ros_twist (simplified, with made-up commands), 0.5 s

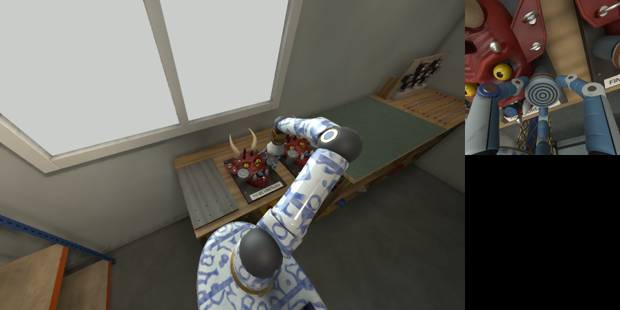R 407 -367 950, 0 -1 -100, -85 -52 1, 52, tips 0 -33 146, 30 15 146, -30 19 146. Base. Camera 10 111 1610, 60 -34 -72, -49 -87 0

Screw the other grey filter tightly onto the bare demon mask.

twist: {linear: {x: 0.000, y: -0.001, z: -0.001}, angular: {x: 0.00, y: 0.00, z: -0.01}}
gripper: {position: 0.059}
thumb: {thumb_x: 0.000, thumb_y: -0.028, thumb_z: 0.005}
index: {index_x: 0.040, index_y: 0.005, index_z: 0.008}
middle: {middle_x: -0.029, middle_y: 0.035, middle_z: 0.010}
cmd_vel: {linear: {x: 0.000, y: 0.000}, angular: {z: 0.000}}
